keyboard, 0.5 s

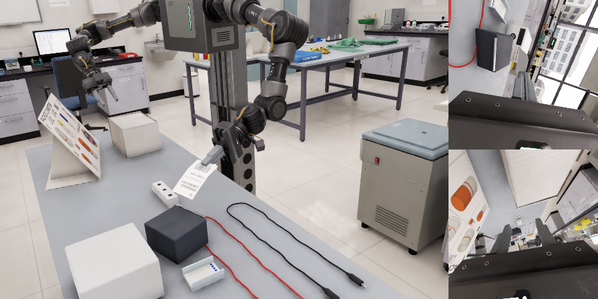R -503 345 1429, 52 71 -47, 76 -14 63, 50. L -72 392 852, -63 31 -72, -20 -95 -23, 0. Base. Camera 580, -2 38 92, 100 6 0

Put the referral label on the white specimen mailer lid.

L> x1 B -105 -1 0.6
